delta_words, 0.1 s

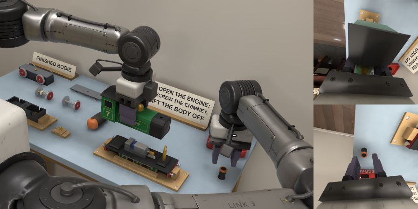R 223 584 710, -1 100 0, -99 -1 12, 34. L -7 503 748, -1 100 1, 47 0 88, 44. Base. Camera 1499, 5 53 84, 100 -10 0

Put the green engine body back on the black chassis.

R right 5 down 6 ccw 4 L right 17 down 19 near 10 tipaway 0 close 7 B500500500
